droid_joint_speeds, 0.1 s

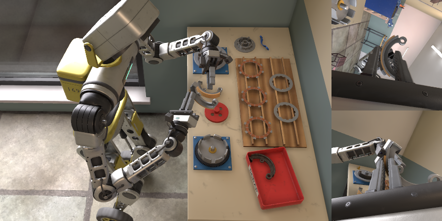R joints 6 22 -31 121 -71 43 -107, 327 47 256, 9 97 23, 79 -22 57, 9. L joints 6 23 10 118 -81 82 47, 389 134 236, 22 -96 -15, 19 -11 97, 27. Torso joints 455. Base. Camera 483 -820 1435, -16 54 -82, 97 25 -2

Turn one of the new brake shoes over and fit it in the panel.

[0.02, -0.22, -0.05, -0.10, 0.14, 0.16, -0.33, 1.00, -0.22, -0.12, 0.02, 0.27, -0.01, -0.11, 0.23, 0.76, 0.003, 0.000, 0.000, 0.00]
